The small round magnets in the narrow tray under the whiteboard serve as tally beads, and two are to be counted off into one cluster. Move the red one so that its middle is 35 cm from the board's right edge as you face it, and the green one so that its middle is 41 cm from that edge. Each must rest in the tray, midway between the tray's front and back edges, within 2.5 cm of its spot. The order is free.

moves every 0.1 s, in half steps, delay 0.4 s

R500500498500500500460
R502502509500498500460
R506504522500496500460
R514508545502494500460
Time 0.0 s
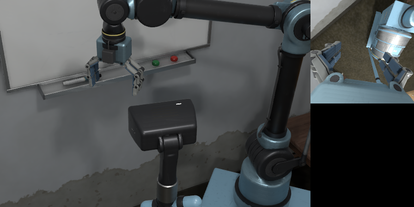C535 R475706560499600500594501466120

R521512569504490501466
R527514591504484499500
R531516602506480499500
R533518606506476499500
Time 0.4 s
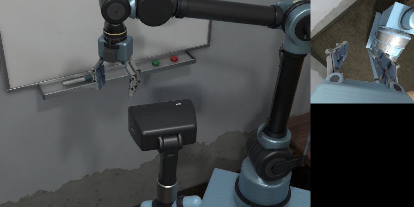C535 R476707565499600500595501468071

R534518608508474500500
R532518608508472500500
R534518608508472500500
R534518608508470500500
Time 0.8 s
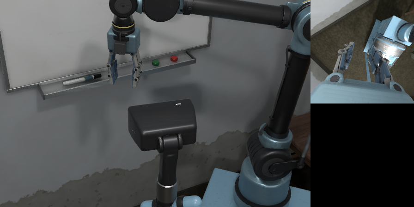C535 R483710585499600503598502481056

R534518608510470500500
R532518610510470500500
R532518610510470500500
R534518610508470500500
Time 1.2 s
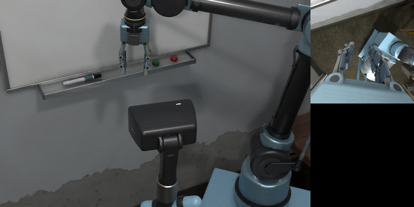C535 R489714607498600506600502501056

R534516608508472500500
R532518608508474500500
R530520608508476500500
R530524610508478500500
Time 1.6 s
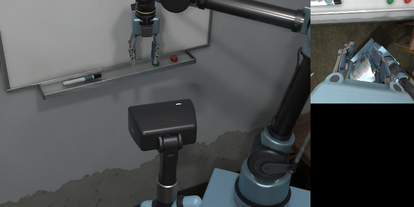C535 R496718629496599511598502522056

R528528609508482500500
R523534602506488501500
R517538593
R510540577
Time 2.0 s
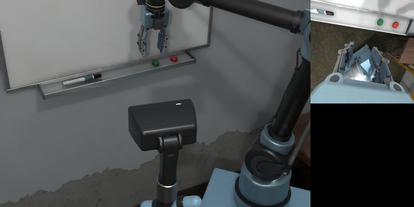C535 R503722651493599513592501538056

R503540560502500498500
R498534540
R495528526
R496516511
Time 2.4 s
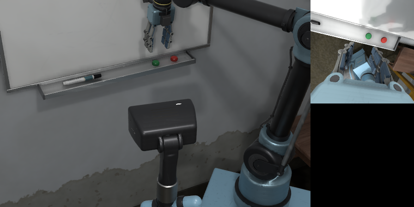C535 R507730670492599515590501543056

R497508504
hold
R498500498
hold
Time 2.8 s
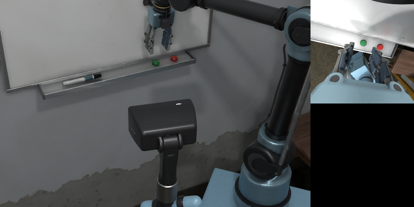C535 R507736677492599515590500543056

hold
hold
hold
R498498498
R497496495
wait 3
R498512502500500500488
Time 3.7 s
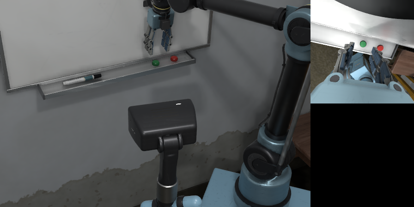C535 R507736677492599515590500543056

R497526507
R495544513
R495556515
R496558511
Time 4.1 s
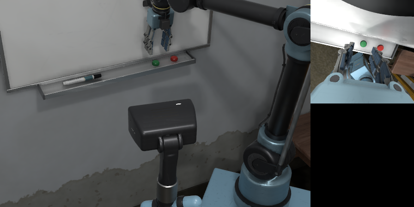C535 R506737677492599515590500543055

R497552506
R498536500
R498522498
R499510496
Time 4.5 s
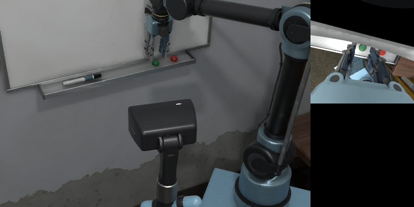C535 R506748680492599515590500543044

hold
hold
hold
R498498498502500500481
